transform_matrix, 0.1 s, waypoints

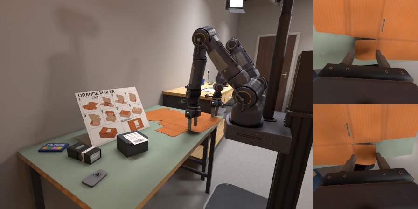R 321 -205 42, 1 8 -100, -9 -99 -8, 60. L 352 141 43, 0 -8 -100, -8 -99 8, 60. Base. Camera -46 1089 415, 57 -79 -23, -81 -59 2
right matrix: 0.996 -0.091 0.008 0.321 -0.091 -0.993 0.075 -0.205 0.001 -0.076 -0.997 0.042; gripper: 0.060
left matrix: 0.996 -0.084 -0.005 0.352 -0.085 -0.993 -0.077 0.141 0.002 0.077 -0.997 0.043; gripper: 0.060
base: 0.000 0.000 0.000

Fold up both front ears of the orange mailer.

right matrix: 0.996 -0.091 0.015 0.321 -0.092 -0.989 0.115 -0.213 0.005 -0.116 -0.993 0.035
left matrix: 0.996 -0.085 -0.010 0.353 -0.086 -0.990 -0.112 0.149 0.000 0.113 -0.994 0.035
base: 0.001 0.000 0.000
